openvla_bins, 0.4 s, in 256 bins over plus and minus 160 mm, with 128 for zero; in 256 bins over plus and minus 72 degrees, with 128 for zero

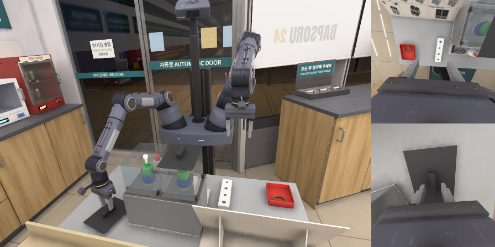R -365 381 952, 7 93 37, -86 -13 49, 40. L 216 41 828, 6 93 37, -96 -5 27, 72. Base. Camera 1460, -7 -93 -37

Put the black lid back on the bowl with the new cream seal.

129 147 136 128 128 128 93 128 128 128 128 128 128 167 128 128 128
